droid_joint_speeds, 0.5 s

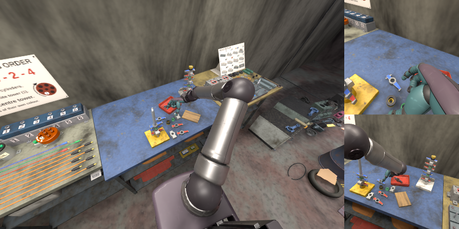R joints 46 55 31 82 30 47 -61, 595 -76 987, -20 46 -86, 92 40 0, 50, tips 15 2 124, 15 91 126, 6 43 74, -10 40 66, -21 39 60. Torso joints 754. Base. Head -19 48. Camera 17 126 1638, 63 -22 -75, -33 -94 0

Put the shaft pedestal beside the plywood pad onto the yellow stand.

[0.03, 0.32, -0.06, -0.20, 0.06, -0.25, -0.02, 0.48, 0.000, 0.000, 0.000, 0.000, 0.000, 0.000, 0.000, 0.000, 0.000, 0.000, 0.000, 0.000, 0.000, 0.000, 0.000, 0.000, 0.000, 0.000, 0.000, 0.00, 0.00]
